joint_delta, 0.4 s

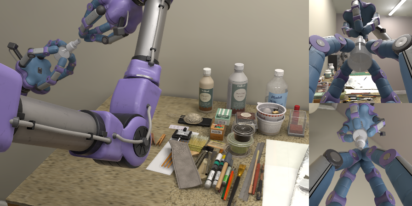R joints 48 16 90 132 -143 26, 648 -151 357, 10 81 -57, 34 51 79, 1, tips 0 -9 180, 12 1 181, 0 12 180, -12 1 180. L joints 38 -8 49 155 -113 81, 660 -54 288, -10 -82 57, -65 49 58, 33, tips 0 26 178, 27 0 178, 0 -27 179, -26 0 178. Camera -239 -602 601, 87 26 -42, 28 -96 -2

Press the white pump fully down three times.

R487475505465511485499t500504497i493501496m499494497r507500497 L500500500500500500486t500478487i469502482m502532481r530500482
